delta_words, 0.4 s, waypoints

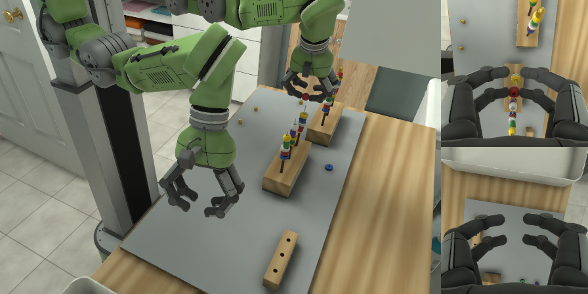R -34 441 361, -10 94 -32, -95 0 31, 24, tips 18 -21 130, 18 20 131, -18 20 130, -18 -20 130. L 221 431 722, 13 95 27, 89 1 -46, 13, tips 18 15 131, 18 -15 131, -18 -15 131, -18 15 130. Base. Camera 649, 0 64 77, 100 0 0

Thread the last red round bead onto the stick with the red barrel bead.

R away 1 close 1t500500500i500500500m500500499r500500499 L left 1 down 3 near 9 cw 1t500500500i500500500m500504498r500496498 B500500500
